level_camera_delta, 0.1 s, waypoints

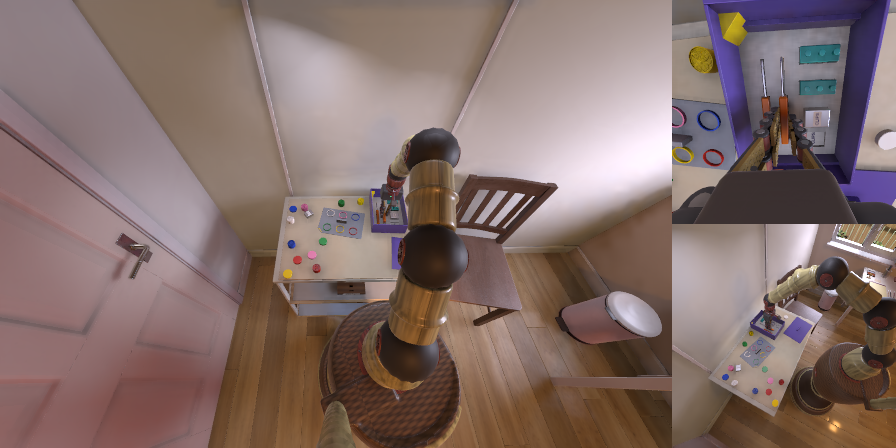R 245 897 682, -3 100 0, 100 3 -4, 12. Base. Camera 951, 0 83 56, 100 0 0

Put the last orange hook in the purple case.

R501506498499500505496 B500500500
